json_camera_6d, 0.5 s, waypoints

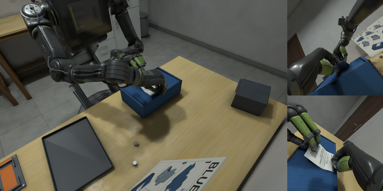R 51 -23 679, 28 59 75, 82 -55 13, 0, tips 15 45 122, 21 53 125, 4 49 124, -13 51 122, -27 53 109. L -8 -86 723, 60 78 -18, -25 40 88, 0, tips 15 -41 125, 24 -53 125, 6 -53 126, -11 -43 56, -22 -42 51. Base. Camera 1327, -5 -72 -70
{"right": {"position": [0.051, -0.023, 0.679], "rotation": [-0.496, -0.584, 0.642, 0.823, -0.553, 0.132], "gripper": 0.000, "thumb": [0.015, 0.045, 0.122], "index": [0.021, 0.053, 0.125], "middle": [0.004, 0.049, 0.124], "ring": [-0.013, 0.051, 0.122], "little": [-0.027, 0.053, 0.109]}, "left": {"position": [-0.008, -0.086, 0.723], "rotation": [-0.763, 0.480, -0.432, -0.249, 0.399, 0.883], "gripper": 0.000, "thumb": [0.015, -0.041, 0.125], "index": [0.024, -0.053, 0.125], "middle": [0.006, -0.053, 0.126], "ring": [-0.011, -0.043, 0.056], "little": [-0.022, -0.042, 0.051]}, "base": [0.000, 0.000, 0.000]}

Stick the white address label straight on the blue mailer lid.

{"right": {"position": [0.040, -0.026, 0.698], "rotation": [-0.496, -0.587, 0.639, 0.824, -0.550, 0.135], "gripper": 0.000, "thumb": [0.016, 0.053, 0.118], "index": [0.021, 0.043, 0.122], "middle": [0.004, 0.047, 0.124], "ring": [-0.013, 0.051, 0.122], "little": [-0.027, 0.053, 0.109]}, "left": {"position": [-0.008, -0.086, 0.723], "rotation": [-0.764, 0.480, -0.432, -0.249, 0.398, 0.883], "gripper": 0.000, "thumb": [0.015, -0.049, 0.122], "index": [0.023, -0.049, 0.123], "middle": [0.005, -0.048, 0.123], "ring": [-0.011, -0.043, 0.056], "little": [-0.022, -0.042, 0.051]}, "base": [0.000, 0.000, 0.000]}
